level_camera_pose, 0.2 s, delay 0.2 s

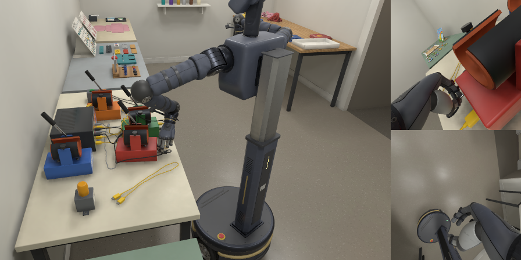R 292 579 1931, -32 74 -59, 68 62 40, 28, tips 15 25 124, 24 68 126, 6 68 125, -10 40 66, -22 39 60. L -141 864 1221, -12 98 -13, 10 15 98, 0, tips 17 -43 123, 23 -56 125, 6 -60 125, -10 -41 61, -21 -40 55. Base. Camera 1711, 2 52 85, 100 -4 0
R573645733468574441568562540028t500500500i500500500m500500500r500500500l500500500 L465716555488598487510515598000t500500500i500500500m500500500r500500500l500500500 B500500500

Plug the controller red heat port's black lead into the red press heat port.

Rt500499500i500499500 L466716555484598493499507600027t498517502i500488501m500492501r500501504l500500503
